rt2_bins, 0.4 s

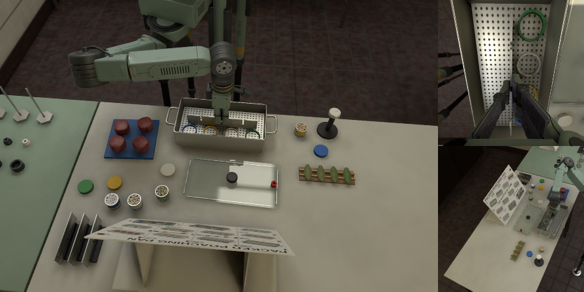R 407 275 74, 0 0 -100, 96 29 0, 3. Base. Camera 1063 543 933, -53 -22 -82, -39 92 0

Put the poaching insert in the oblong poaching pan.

0 128 128 117 128 128 128 254 128 128 128
